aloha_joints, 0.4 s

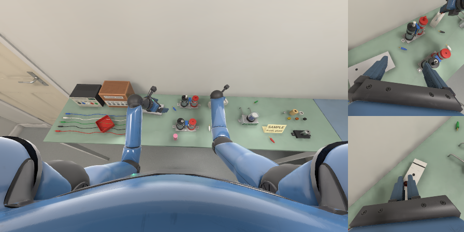R joints 4 24 71 -23 -60 -143, 698 -340 91, 53 -38 -75, -59 -81 0, 13. L joints -3 7 116 25 -90 146, 548 92 198, 45 -46 -76, -71 -71 0, 94. Torso joints 803. Base. Camera 98 1 832, 51 1 -86, 2 -100 0
[-0.059, 0.116, 2.017, 0.444, -1.571, 2.545, 1.00, 0.078, 0.419, 1.234, -0.404, -1.050, -2.499, 0.14, 0.803, 0.000, 0.000, 0.000]

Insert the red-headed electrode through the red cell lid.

[-0.059, 0.115, 2.018, 0.444, -1.571, 2.545, 1.00, 0.078, 0.418, 1.279, -0.395, -1.090, -2.518, 0.00, 0.803, 0.000, 0.000, 0.000]
